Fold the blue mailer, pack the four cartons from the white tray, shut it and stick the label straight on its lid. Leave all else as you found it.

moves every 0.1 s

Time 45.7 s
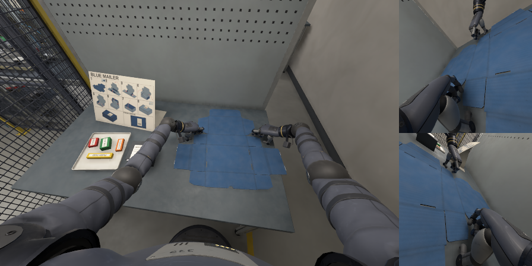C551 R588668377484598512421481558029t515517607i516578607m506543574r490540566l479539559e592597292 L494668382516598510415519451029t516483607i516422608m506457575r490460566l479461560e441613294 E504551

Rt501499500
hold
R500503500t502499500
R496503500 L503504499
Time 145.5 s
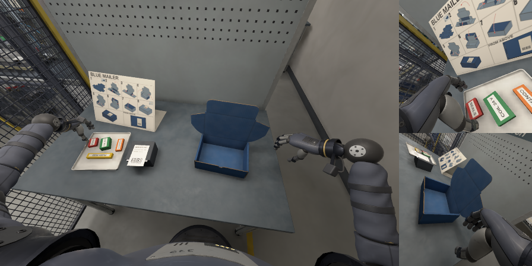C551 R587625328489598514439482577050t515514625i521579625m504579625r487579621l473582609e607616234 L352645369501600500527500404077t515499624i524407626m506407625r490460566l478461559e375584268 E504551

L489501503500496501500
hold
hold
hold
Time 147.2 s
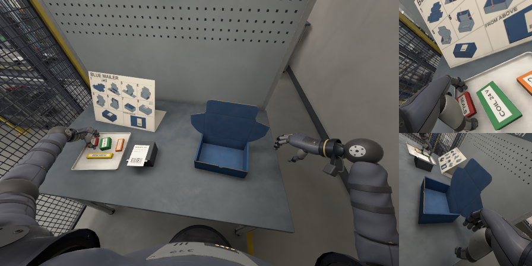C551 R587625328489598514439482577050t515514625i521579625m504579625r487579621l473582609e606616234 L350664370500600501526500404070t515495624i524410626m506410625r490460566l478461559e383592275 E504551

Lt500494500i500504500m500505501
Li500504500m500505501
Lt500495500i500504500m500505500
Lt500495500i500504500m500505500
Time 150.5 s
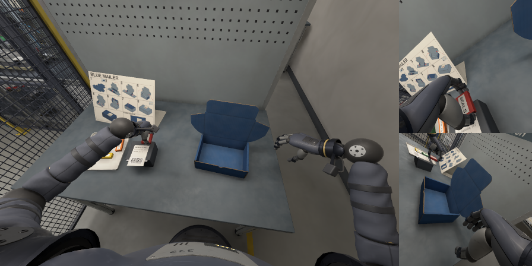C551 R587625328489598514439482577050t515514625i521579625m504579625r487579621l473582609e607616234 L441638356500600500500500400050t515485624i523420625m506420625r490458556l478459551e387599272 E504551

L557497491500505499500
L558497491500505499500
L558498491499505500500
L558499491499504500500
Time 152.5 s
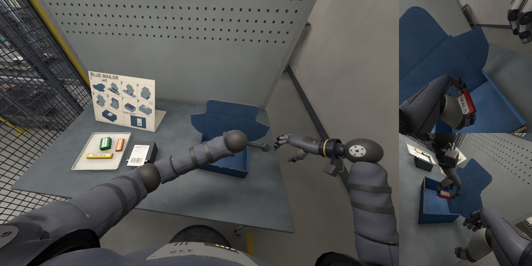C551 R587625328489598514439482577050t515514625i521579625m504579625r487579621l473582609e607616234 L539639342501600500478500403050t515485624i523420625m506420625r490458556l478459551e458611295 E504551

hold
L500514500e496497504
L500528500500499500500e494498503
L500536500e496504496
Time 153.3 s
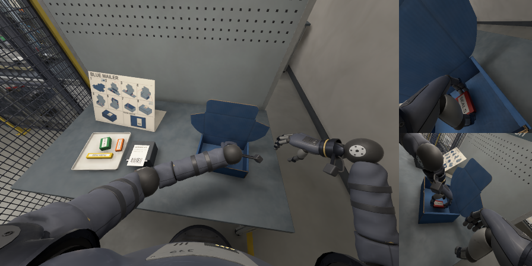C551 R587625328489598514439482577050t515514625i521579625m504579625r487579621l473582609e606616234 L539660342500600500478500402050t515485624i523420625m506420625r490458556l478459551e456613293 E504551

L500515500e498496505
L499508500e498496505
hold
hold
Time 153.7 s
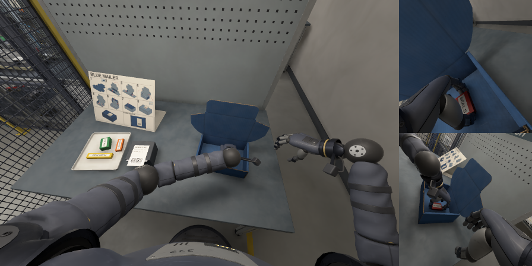C551 R587625328489598514439482577050t515514625i521579625m504579625r487579621l473582609e606616234 L539664342500600500478500402050t515485624i523420625m506420625r490458556l478459551e455612295 E504551

hold
L500499500t501491499i500505500m500505499
Lt501500500i500501500m500501500
L500497500t500501500i500498500m500498500
L500494500t500502500i500497500m500497500
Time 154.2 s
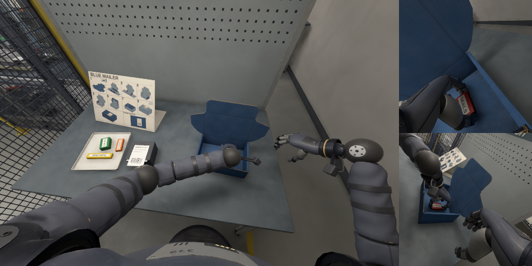C551 R587625328489598514439482577050t515514625i521579625m504579625r487579621l473582609e606616234 L539663342500600500478500402054t516487624i524419625m506419625r490458556l478459551e455612295 E504551

L500483500t499503500i500496500m500496500
L499470500t500509500i500493500m500492500r500501502l500501501
L499456500t500508500m500494500r501503503l501502505
L496449501t500505500r500501506e497487515
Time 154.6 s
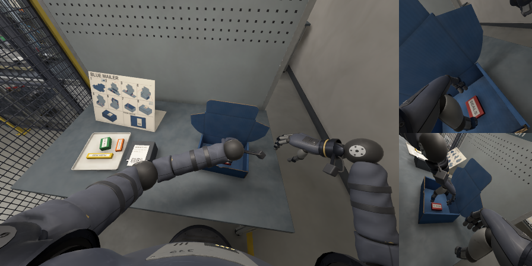C551 R587625328489598514439482577050t515514625i521579625m504579625r487579621l473582609e606616234 L539648342501600500478500402068t515495624i524412625m506412625r490460558l478460554e455610297 E504551

L480456503500499500500r500501504e485489514
L462469506500497500500r500500503l500500502e470494508
L449484508500496500500r500500502l500500502e459499502
L443495508500496501500r500500502e453501497
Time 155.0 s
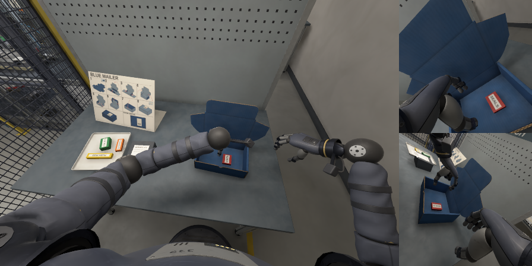C551 R587625328489598514439482577050t515514625i521579625m504579625r487579621l473582609e606616234 L521636344501600501483501401069t515495624i524411625m506411625r490460563l478461557e442607301 E504551

L441500508499497501500r500500502l500500502e450500493
L442500508499497500500r500500502e450497490
L442501508500496500500r500500502l501500502e451495488
L442500509500496500500r500500502e453493486
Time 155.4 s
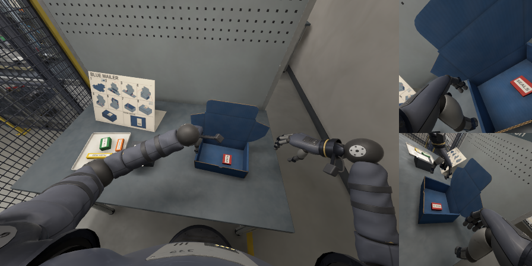C551 R587625328489598514439482577050t515514625i521579625m504579625r487579621l473582609e606616234 L495636348500600500488500401069t515495624i524411625m506411625r490460565l479461559e420606297 E504551

L442500509500496500500e454490484
L442500508500496500500e456487482
L442501508499496500500e458485480
L443502508500495500500e460483479
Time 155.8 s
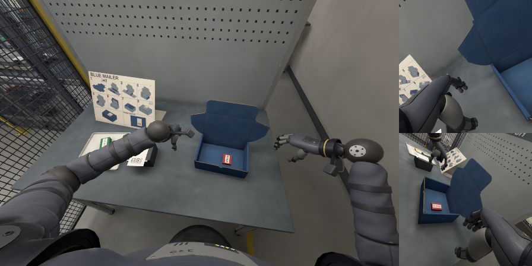C551 R587625328489598514439482577050t515514625i521579625m504579625r487579621l473582609e607616234 L469636352501600500494500400069t515495624i524411625m506411625r490460566l479461560e400601288 E504551

L443503508500495501500
L442504509500495501500
L442504509500494500500
L442504508500494500500
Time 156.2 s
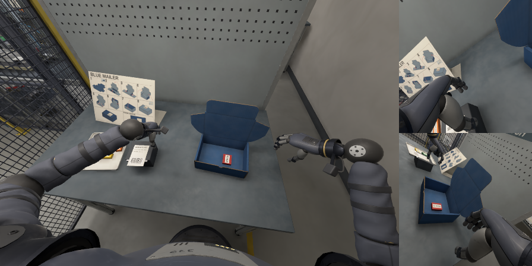C551 R587625328489598514439482577050t515514625i521579625m504579625r487579621l473582609e607616234 L444638355500600500503500400069t515495624i524411625m506411625r490460566l479461560e385592278 E504551

L443504508500494500500
L443505508500494500500
L443504508500495500500
L442504508500495500500e483477486
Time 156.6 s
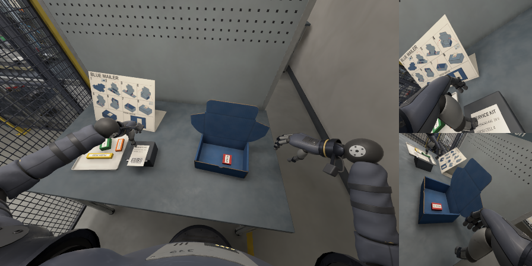C551 R587625328489598514439482577050t515514625i521579625m504579625r487579621l473582609e607616234 L418640359500600500511500401069t515495624i524411625m506411625r490460566l479461560e375583269 E504551

L442504508500494500500e486479488
L442504509500494500500e490484490
L443505509500494500500e493487492
L443505508500494500500
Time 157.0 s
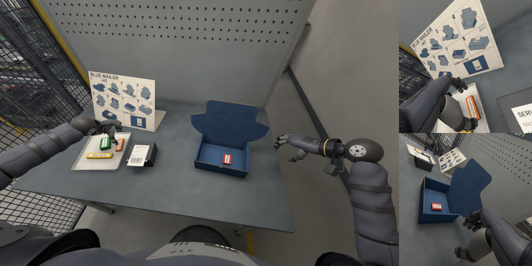C551 R587625328489598514439482577050t515514625i521579625m504579625r487579621l473582609e607616234 L392642363501600500520499402069t515495624i524411625m506411625r490460566l479461560e370576265 E504551

L444504508501495501500
L447503507501495501500
L457502506500496500500
L470502505500497500500
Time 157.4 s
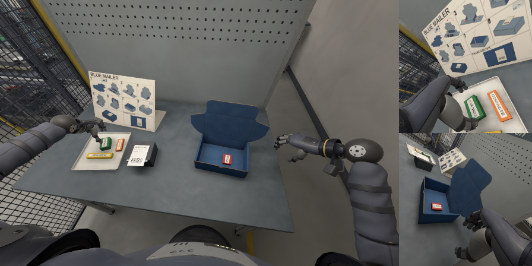C551 R587625328489598514439482577050t515514625i521579625m504579625r487579621l473582609e607616234 L371643366501600500526500404069t515495624i524411625m506411625r490460566l479461560e370574265 E504551

L485501502
L496500500
hold
hold
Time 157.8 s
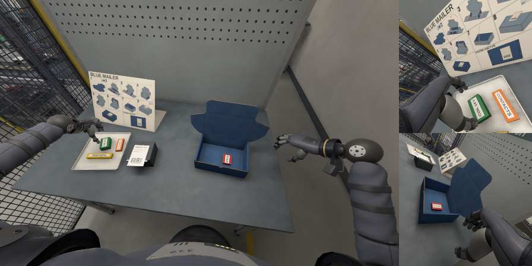C551 R587625328489598514439482577050t515514625i521579625m504579625r487579621l473582609e606616234 L369644366500600500527500404069t515495624i524411625m506411625r490460566l479461560e370574265 E504551

L502507501t500508500i500492500m500492500
L503515502500499500500t500512500i500489500m500488500
L504521502t500510500i500490500
L503523501500499501500m500495500
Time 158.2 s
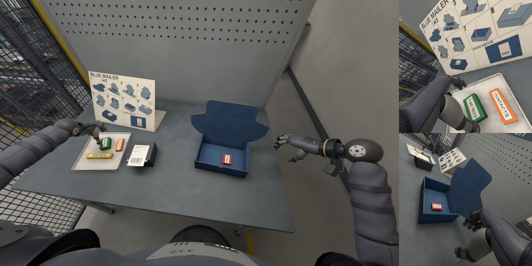C551 R587625328489598514439482577050t515514625i521579625m504579625r487579621l473582609e607616234 L370651366500600500528500404092t515506624i524400625m506400625r490460566l479461560e371577266 E504551

L503522501
L501518501
L501515500
L500513500
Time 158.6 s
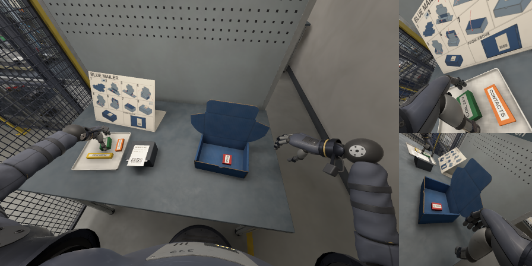C551 R587625328489598514439482577050t515514625i521579625m504579625r487579621l473582609e607616234 L371659367500600500529500404093t515507624i524399625m506400625r490460566l479461560e374582268 E504551

L500513500
L500511499
L501506500
L500502500
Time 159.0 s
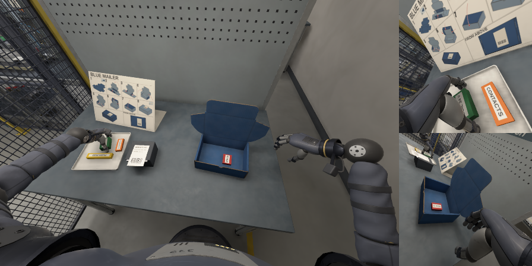C551 R587625328489598514439482577050t515514625i521579625m504579625r487579621l473582609e607616234 L371662367500600500529500404093t515507624i524399625m506400625r490460566l479461560e375584269 E504551

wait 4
L500499500
hold
hold
hold
Lt500495500i500505500m500506500
hold
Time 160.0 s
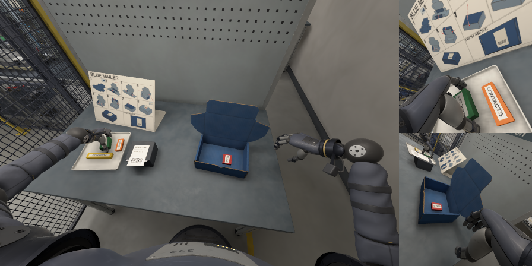C551 R587625328489598514439482577050t515514625i521579625m504579625r487579621l473582609e607616234 L371662367500600500529500404087t515504625i524403626m506403625r490460566l479461560e375584269 E504551

Lt500495500i500505500m500506500
Lt500496500i500505500m500505500
Lt500495500i500505500m500505500
Lt500495500i500505500m500505500
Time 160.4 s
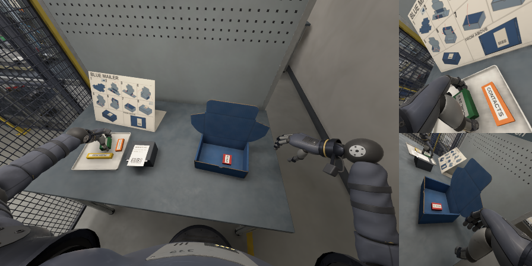C551 R587625328489598514439482577050t515514625i521579625m504579625r487579621l473582609e607616234 L371662367500600500529500404075t515498624i524409625m506409625r490460566l479461560e375584269 E504551

Lt500495500i500505500m500505500
Lt500495500i500505500m500505500
Lt500495500i500505500m500505500
Lt500499500i500501500m500501500
Lt500493500i500503500m500503500r500500499l500500499
Lt500486500i500506500m500506499r500500497l500500497
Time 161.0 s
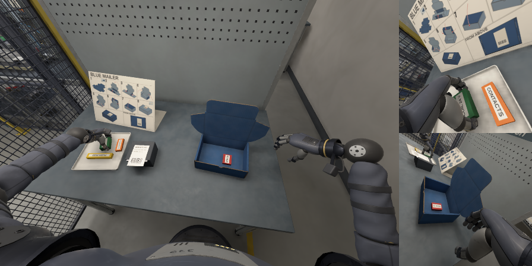C551 R587625328489598514439482577050t515514625i521579625m504579625r487579621l473582609e607616234 L371662367500600500529500404067t515495624i524413625m506413625r490460566l479461559e375584269 E504551

Lt501481499i499508500m500508499
Lm500508499r500500497
L500491500t501481499i499510500m500510499r500500497l501499497
L499477500
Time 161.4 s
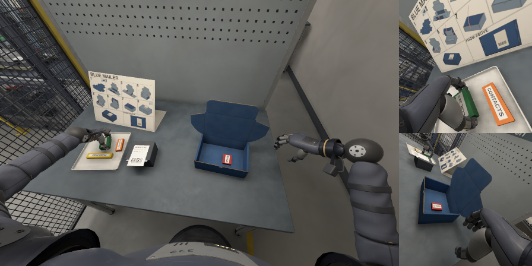C551 R587625328489598514439482577050t515514625i521579625m504579625r487579621l473582609e607616233 L371660367500600500529500404065t515494624i523413625m506414625r490460561l479460555e375584268 E504551

L503462499r500500497
L512451498500501500500r500500497l500500498
L526456496500503500500
L544473493500504500500r500499498l500500498e494486497
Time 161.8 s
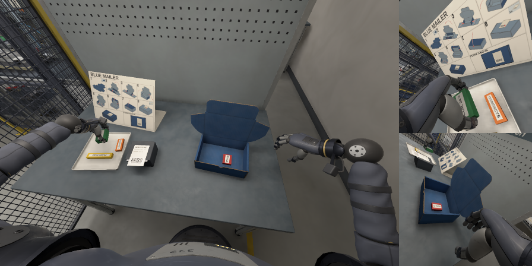C551 R587625328489598514439482577050t515514625i521579625m504579625r487579621l473582609e607616234 L379642366499600501526501403065t515494624i523414625m507414625r490460558l479460553e370575265 E504551

L555487491499505500500e499497501
L558494491499506500500e503506503
L559497491500506499500r499499499l500499499
L560497490500506499500
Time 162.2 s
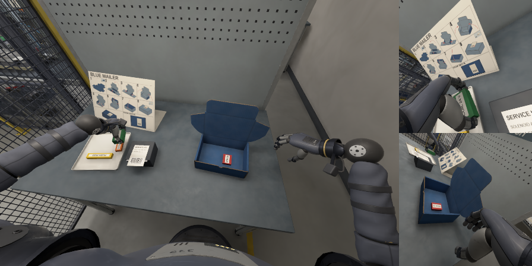C551 R587625328489598514439482577050t515514625i521579625m504579625r487579621l473582609e607616234 L405639361500600500518501402065t515494624i524414625m507414625r490459557l479459552e371576266 E504551

L559497490500506500500
L559497491500506500500r500499499l500499499
L559497491499505500500
L559496490499505500500
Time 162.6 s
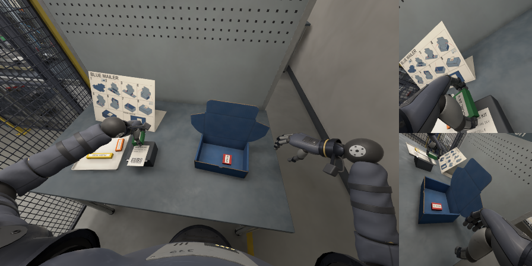C551 R587625328489598514439482577050t515514625i521579625m504579625r487579621l473582609e607616234 L431638357499600500510500400065t515494624i524414625m507414625r490458556l478458551e377585272 E504551

L559496490500506500500e522519521
L559497490500506500500
L559497491500506500500
L560497491500506499500
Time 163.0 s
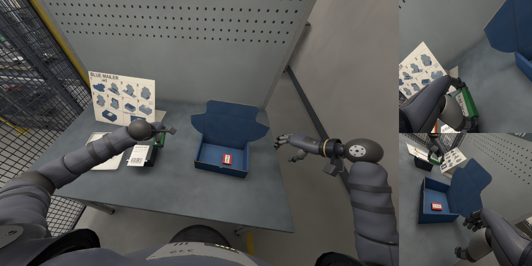C551 R587625328489598514439482577050t515514625i521579625m504579625r487579621l473582609e607616234 L457636353500600500501500400065t515494624i524414625m507414625r490458556l478458551e389595282 E504551

L559497491500505499500
L559498490499505500500
L559500490500505500500e543514523
L559500490500504500500e544512521
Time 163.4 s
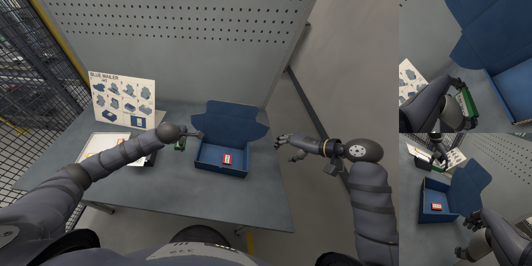C551 R587625328489598514439482577050t515514625i521579625m504579625r487579621l473582609e607616234 L484636349500600500493500400065t515494624i524414625m507414625r490458556l478458551e406603291 E504551

L559500490500504500500e547511518
L559500490500504500500e549509515
L559500490500504500500e550506513
L559501490500504500500e550504510
